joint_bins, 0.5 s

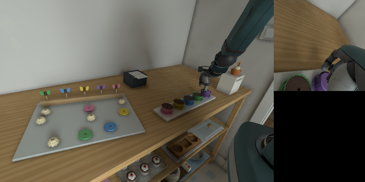R joints 75 34 115 -7 0, 219 -527 886, 0 -1 -100, 26 -97 1, 32, tips 16 14 109, 16 79 109, 6 43 68. Torso joints 636. Base. Camera 268 265 1213, 36 -81 -47, -90 -44 7

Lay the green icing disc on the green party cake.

90 104 175 106 127 84 128 128 128 128 128 128 128 128 131 128 128 128 128
